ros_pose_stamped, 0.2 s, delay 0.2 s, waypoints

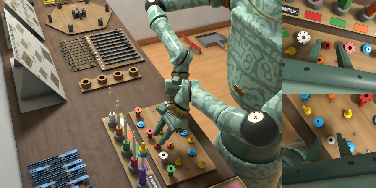R 390 -41 824, 22 45 -86, 90 -43 0, 36. L 512 50 825, 50 0 -86, 1 -100 0, 36. Base. Camera 864 734 1706, -29 -69 -66, -92 38 0
right_pose: {position: {x: 0.3895, y: -0.0409, z: 0.8239}, orientation: {x: -0.817, y: -0.514, z: -0.222, w: 0.137}}
right_gripper: {position: 0.0358}
left_pose: {position: {x: 0.5117, y: 0.0499, z: 0.8252}, orientation: {x: 0.966, y: 0.003, z: 0.260, w: 0.001}}
left_gripper: {position: 0.0358}
base: {forward: 0.0000, left: 0.0000, turn_left: 0.000}

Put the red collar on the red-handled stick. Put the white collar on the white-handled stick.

right_pose: {position: {x: 0.3895, y: -0.0409, z: 0.7899}, orientation: {x: -0.817, y: -0.514, z: -0.222, w: 0.137}}
right_gripper: {position: 0.0328}
left_pose: {position: {x: 0.5117, y: 0.0499, z: 0.7892}, orientation: {x: 0.966, y: 0.003, z: 0.260, w: 0.001}}
left_gripper: {position: 0.0328}
base: {forward: -0.0001, left: 0.0006, turn_left: 0.000}
